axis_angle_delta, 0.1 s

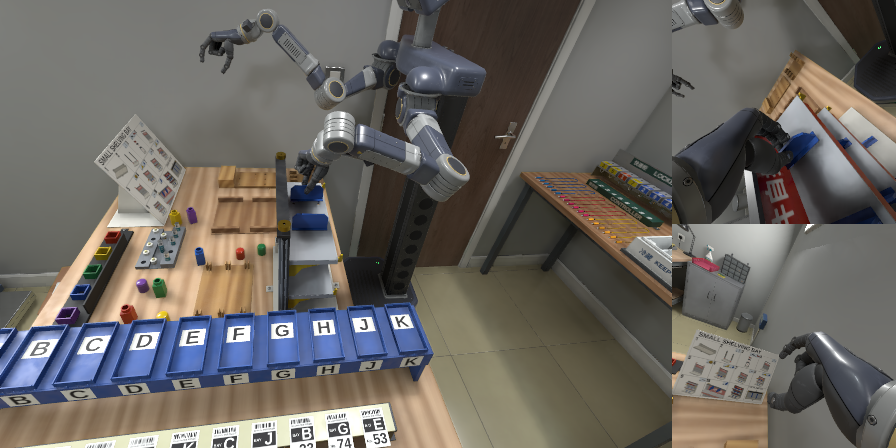R 725 -79 1319, 40 8 -91, 90 -22 38, 36, tips 15 11 124, 23 82 126, 6 40 64, -10 40 66, -22 40 59. L 412 420 1139, 32 3 -95, 1 100 3, 0, tips 15 -40 124, 22 -53 125, 5 -52 125, -10 -41 58, -20 -36 58. Base. Camera 465 1178 1610, -15 -78 -61, -99 11 10

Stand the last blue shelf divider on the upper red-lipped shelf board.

right position: 0.0 0.0 0.0; gripper: 3.5; thumb: 0.0 0.0 0.0; index: 0.0 0.0 0.0; middle: 0.0 -0.1 0.0; ring: 0.0 0.0 -0.1; little: 0.1 0.0 -0.1
left position: 0.0 0.0 -0.3; rotation: -0.73 0.00 -0.68 1.5; thumb: 0.3 -2.6 -1.2; index: -0.2 1.2 -0.5; middle: 0.0 1.5 -0.8; ring: 0.0 0.0 0.0; little: 0.1 -0.1 0.0
base: 0.0 0.0 0.0
